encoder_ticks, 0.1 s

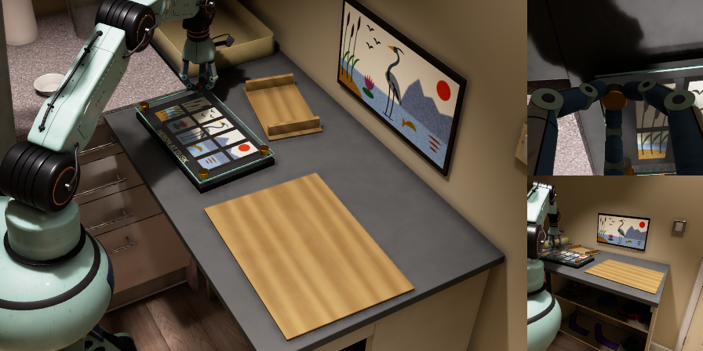R joints -45 52 57 -5 67 164, 448 468 53, -1 0 -100, -45 -89 0, 20, tips 0 -18 146, 14 9 146, -17 8 147. Torso joints 286. Base. Camera -19 -1202 1171, 28 71 -64, 93 -36 0
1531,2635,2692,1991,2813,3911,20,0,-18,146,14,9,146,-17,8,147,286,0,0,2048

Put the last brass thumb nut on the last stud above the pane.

1530,2636,2691,1989,2814,3742,24,0,-21,146,17,10,146,-19,10,147,286,0,0,2048
